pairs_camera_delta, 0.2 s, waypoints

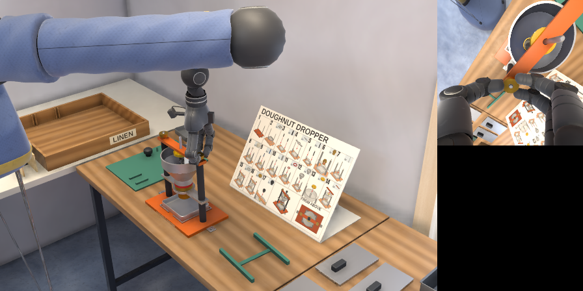R -57 37 1597, 3 88 48, 29 -46 84, 16, tips 0 -22 158, 15 18 160, -15 17 160. Base. Camera 1036, -3 -88 -48

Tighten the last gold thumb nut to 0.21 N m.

position x=+0 y=+0 z=+1 rotation rx=+0.8 ry=+19.7 rz=+10.8 grip=-14 thumb thumb_x=+0 thumb_y=+8 thumb_z=-4 index index_x=+0 index_y=-7 index_z=-3 middle middle_x=+0 middle_y=-6 middle_z=-2 | base forward=+0 left=+0 turn_left=+0.0
